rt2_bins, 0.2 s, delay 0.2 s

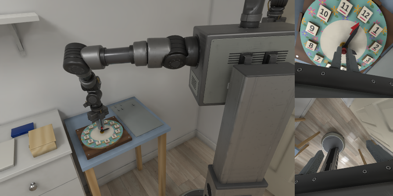R 454 -358 487, 0 0 -100, 0 -100 0, 110. L 234 655 75, 0 0 -100, 72 -69 0, 13. Camera -621 376 755, 86 -1 -50, -3 -100 -4

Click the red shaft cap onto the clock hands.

0 128 128 128 128 128 128 0 128 128 127 128 128 128 255
